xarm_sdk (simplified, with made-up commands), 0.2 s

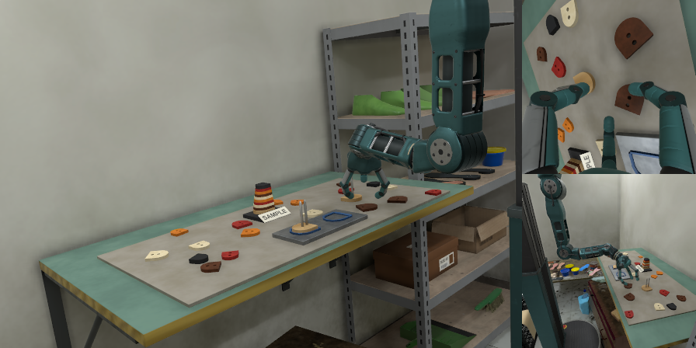R 466 -174 61, 36 -36 -86, -53 68 -50, 68, tips 0 -42 153, 37 21 152, -37 21 153. Base. Camera -428 905 409, 77 -61 -20, -64 -76 -11
arm.set_servo_cartesian([466.1, -174.1, 61.3, -149.7, 3.1, -140.2])
arm.set_gripper_position(391)
arm.move_thumb(0.0, -42.3, 152.6)
arm.move_index(36.6, 21.1, 152.2)
arm.move_middle(-36.7, 21.2, 152.6)
base.move(0.0, 0.0, 0.0)

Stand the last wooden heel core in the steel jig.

arm.set_servo_cartesian([473.2, -177.9, 71.4, -148.9, 8.5, -161.1])
arm.set_gripper_position(393)
arm.move_thumb(0.0, -42.6, 152.9)
arm.move_index(37.6, 22.1, 152.1)
arm.move_middle(-36.6, 21.0, 152.7)
